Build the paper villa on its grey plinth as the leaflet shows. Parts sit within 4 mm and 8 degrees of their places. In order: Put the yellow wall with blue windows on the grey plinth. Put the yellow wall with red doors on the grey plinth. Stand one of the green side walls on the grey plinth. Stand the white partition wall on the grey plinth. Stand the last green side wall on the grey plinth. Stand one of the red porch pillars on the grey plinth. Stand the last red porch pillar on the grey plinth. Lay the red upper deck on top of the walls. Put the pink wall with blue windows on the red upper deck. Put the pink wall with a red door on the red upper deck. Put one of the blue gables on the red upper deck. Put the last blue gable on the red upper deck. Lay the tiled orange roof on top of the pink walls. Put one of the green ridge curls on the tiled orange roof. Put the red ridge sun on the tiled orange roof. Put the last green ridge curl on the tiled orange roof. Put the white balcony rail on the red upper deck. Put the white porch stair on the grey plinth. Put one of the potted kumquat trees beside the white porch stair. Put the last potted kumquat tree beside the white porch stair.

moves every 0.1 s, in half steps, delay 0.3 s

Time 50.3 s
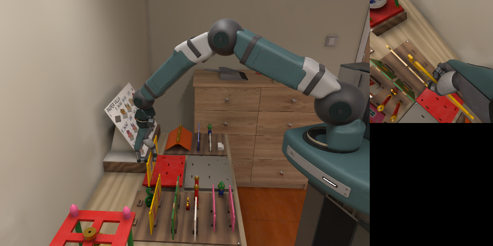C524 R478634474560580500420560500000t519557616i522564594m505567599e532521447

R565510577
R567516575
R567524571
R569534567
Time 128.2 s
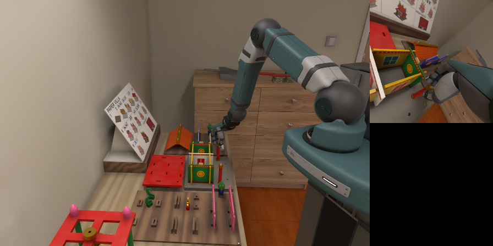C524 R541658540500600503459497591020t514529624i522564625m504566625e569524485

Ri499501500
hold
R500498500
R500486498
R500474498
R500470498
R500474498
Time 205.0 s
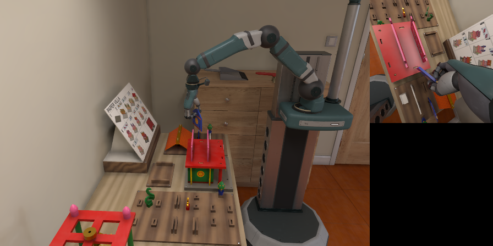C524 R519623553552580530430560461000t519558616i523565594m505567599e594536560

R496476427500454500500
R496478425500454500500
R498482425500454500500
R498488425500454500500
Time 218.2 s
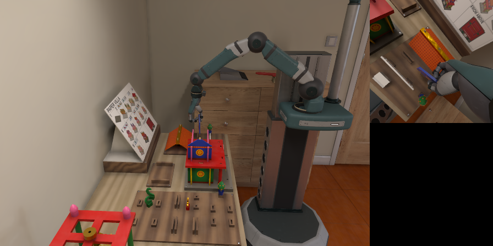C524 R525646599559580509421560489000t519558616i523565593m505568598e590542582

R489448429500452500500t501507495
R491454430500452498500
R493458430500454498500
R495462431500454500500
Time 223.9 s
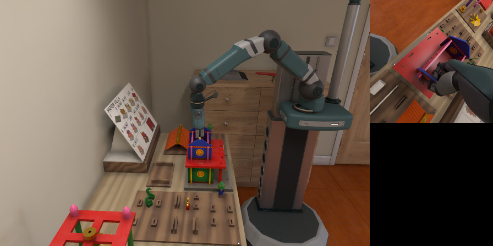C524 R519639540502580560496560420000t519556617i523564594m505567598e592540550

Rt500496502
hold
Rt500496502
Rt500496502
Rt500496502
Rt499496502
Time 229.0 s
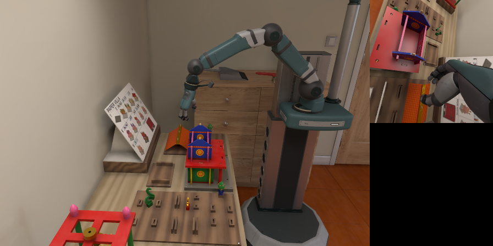C524 R505628562517590541427539444038t515521624i521573625m504575625e596534562

R471544573483554525500m500500501
R473550576483552527500
R475560576483550527500m500499500
R478570571481546526500
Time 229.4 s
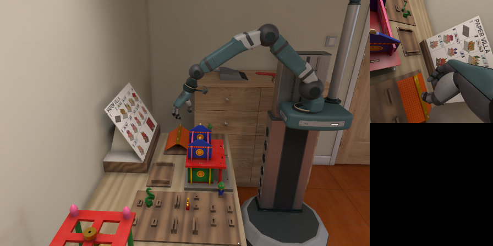C524 R499636574515596524406522472036t515522624i521572625m504574625e594536569

R483570553486536521500
R491566537490522514500
R497550520496512507500
R500534508
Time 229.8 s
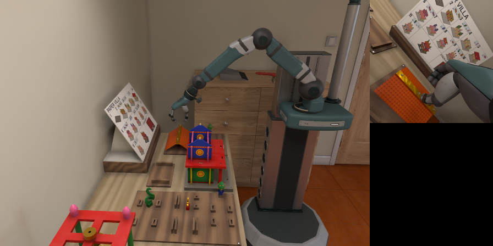C524 R493650588503600508400503504038t515520624i521573625m504573625e589542575

R501516502500502502500
R500504502
hold
hold
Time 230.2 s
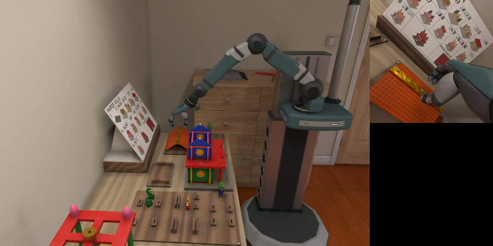C524 R493658590500600506400499510038t515520624i521573625m504573625e586546577

R500512500
R502524500
R502534500
R500538500500498500500
R500532500
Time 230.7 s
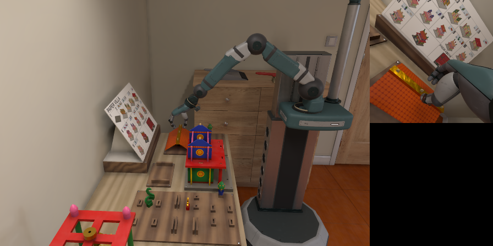C524 R493660591500600506400499510038t515520624i521573625m504573625e585547577

R500524500
R500512500500500500500
hold
hold
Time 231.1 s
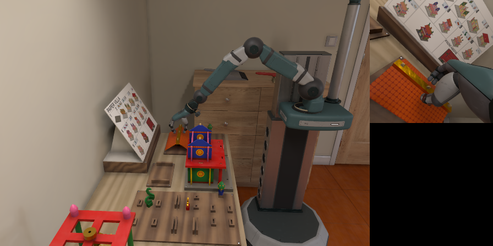C524 R493667591500600506400499509038t515520624i521573625m504573625e582551578

Rt500505500i500495500m500495500
Rt500511500i500489500m500488500
Ri500489500m500488500
Rt500510500i500489500m500489500
Rt500508500i500495500m500495500
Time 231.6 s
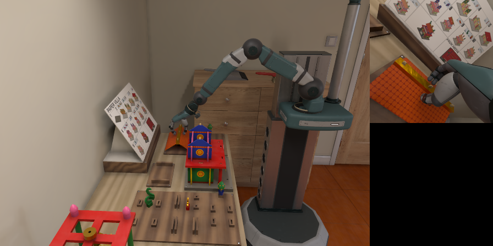C524 R493668591500600506400499509032t515523624i521570625m504570625e582552578

Rt500498500i500499500m500499500
Rt500506498i499496498m500498498
Rt501514495i499491496m500495497
Rt502520493i499488495m500493497
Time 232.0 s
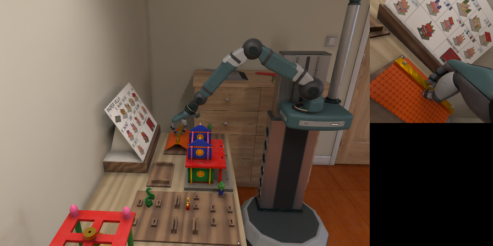C524 R493668591500600506400499509015t515531625i521561626m504560626e582552578

hold
Ri500488496m500493498
Rm501493497
hold
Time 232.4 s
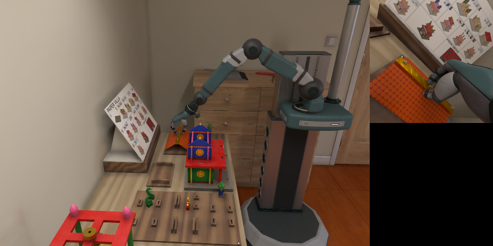C524 R493668591500600506400499509013t516532624i521559625m504560625e582552578

hold
R500490500
R500480500
R500474500
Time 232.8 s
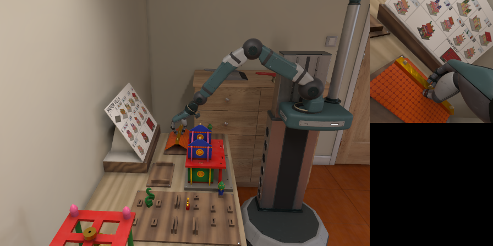C524 R493668591500600506400499509013t516532624i522559625m505560625e582552578

R500472498
R500466500
R502460500
R504446499
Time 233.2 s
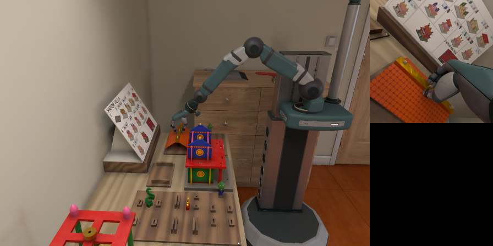C524 R493664591500600506400499509013t516532624i522559625m505560625e584549577

R509432498
R521416497
R536408495
R549408492
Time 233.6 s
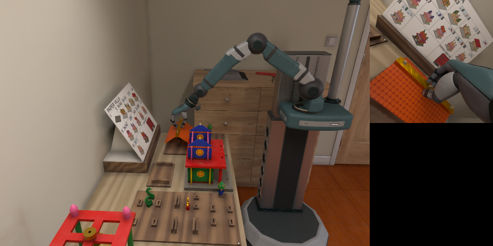C524 R493654591500600506400499509013t516532624i522559625m505560625e589542577

R558412490
R567420488499502498500
R571426489
R568440490499502498500
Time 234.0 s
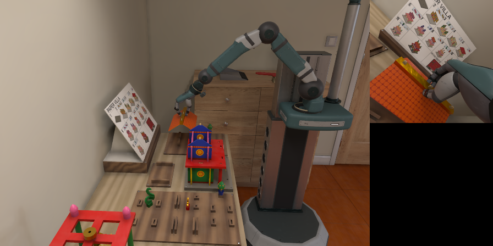C524 R502634589499600507400499509013t516532624i522559625m505560625e604528574

R560454490
R543474492
R528488497
R513496499
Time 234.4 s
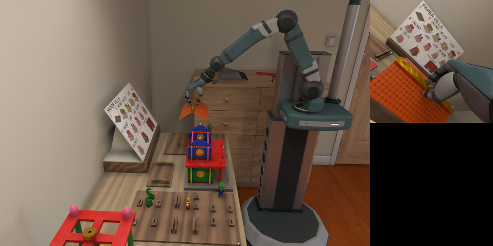C524 R517620587500600506401499511013t516532624i522559625m505560625e620518571

hold
hold
hold
B503500501
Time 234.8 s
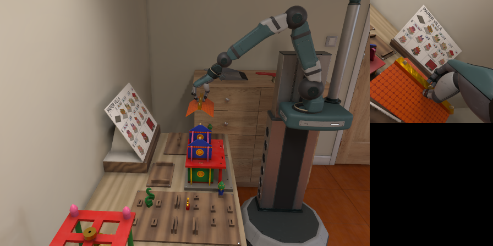C524 R522617586501600506401500511013t516532624i522559625m505560625e624517571

B511500501
B524500500
R501500496 B536500499
B546500499
B554500500
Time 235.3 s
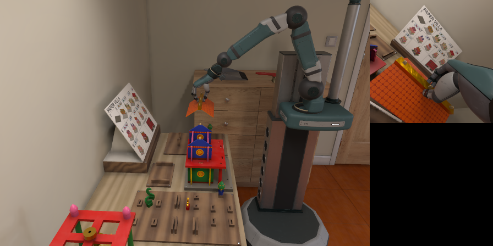C524 R522617583501600505401500510013t516532624i522559625m505560625e624517566

B560500500
B563500500
B564500499
B562500499
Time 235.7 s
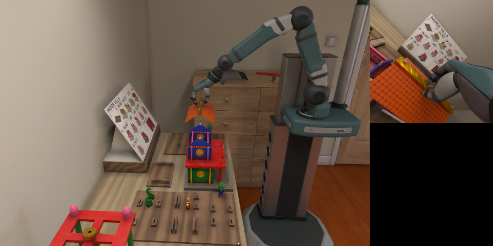C524 R521617562501600505401500511013t516532624i522559625m505560625e622517543

B557500499
B549500500
B540500500
B529500500
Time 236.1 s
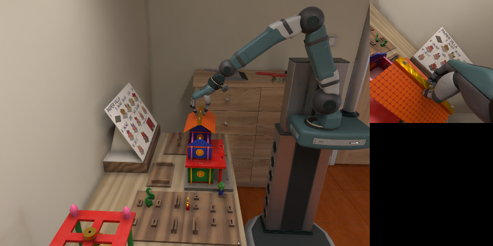C524 R519617535501600506401500511013t516532624i522559625m505560625e621517516

B517500500
hold
hold
hold
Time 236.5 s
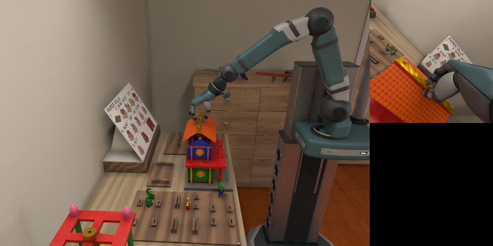C524 R518617519501600506401500511013t516532624i522559625m505560625e620517503

hold
hold
hold
R500500498502496500500
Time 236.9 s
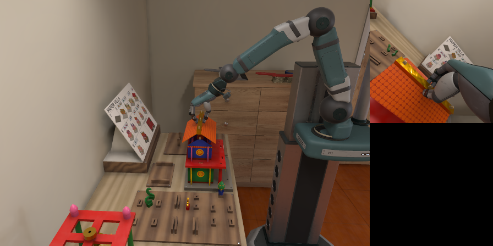C524 R518617518501600506401500511013t516532624i522559625m505560625e620517503

R501502496506494501500
R501512496503494503500
R501520496503496503500
R500516498
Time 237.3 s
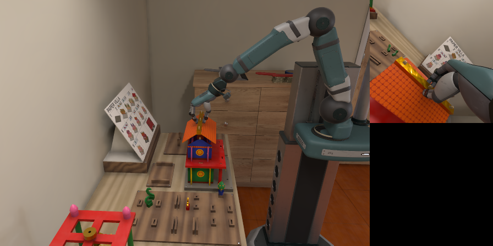C524 R518617518500600507400500509013t516532624i522559625m505560625e620517503

hold
hold
hold
R500510500
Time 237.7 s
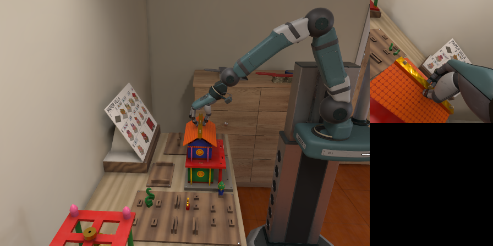C524 R518620518499600509400498506013t516532624i522559625m505560625e619517503

R500522500500500498500
R500524500
R500518500
R500508498
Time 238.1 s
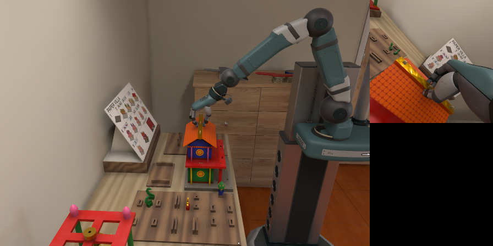C524 R518622518499600509400499506013t516532624i522559625m505560625e617518503

hold
R500500500
hold
hold
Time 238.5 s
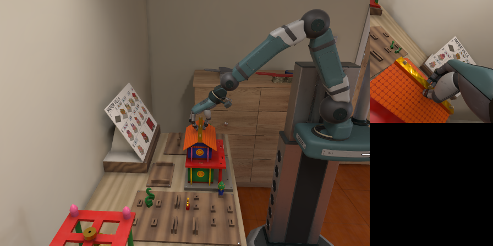C524 R518625518499600509400499506013t516532624i522559625m505560625e616518503

R500506500
R500510500500500502500
hold
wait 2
R500500500t500510497i499494498m500496498
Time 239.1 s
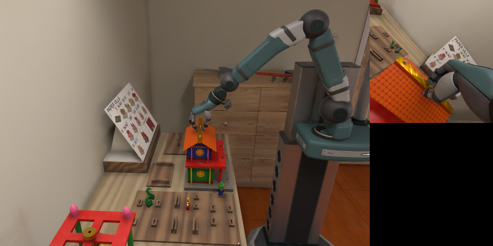C524 R518626518499600509400498506013t516532624i522559625m505560625e615519503

Rt499500500i500499500m500499500
Rt500498500i500502500m500502500
Rt500496500i500504500m500504500
Rt500494500i500509500m500509500
Rt500494500
Rt500497500
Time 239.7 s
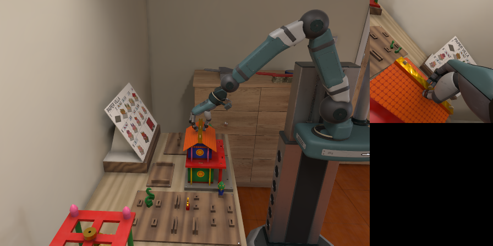C524 R518626518499600509400498506017t515529624i522561625m505561625e615519503

hold
hold
hold
hold
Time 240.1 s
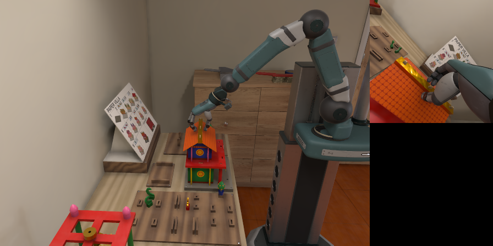C524 R518626518499600509400498506030t515524624i522569625m505569626e615519503

R500486500t500502500i499498500m499498500
R500470500t500509499i499494499m500496499
R498460500498504501500t500503500i500498500m500498500
R492458498493508504500t501509498i500494499m500496499
R480466497485518509500t500497501i500502501m500501500
R470476497476530513500
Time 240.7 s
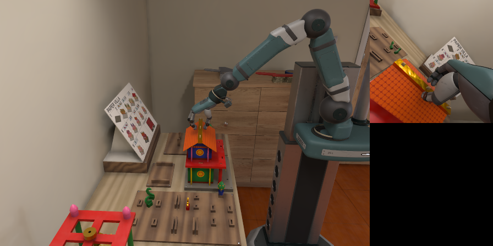C524 R518622518498600508400498507023t515529624i521566625m504567625e618517503

R462486495469538517500
R458492494464542520500
R456498493460544521500
R454504493457544522500
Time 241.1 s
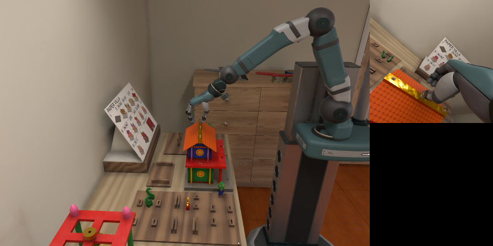C524 R513615517491600496403493525024t515528624i521567626m504567625e618517503

R454510493457542522500
R457514491457538522500
R463520491462532521500
R469524492467526517500
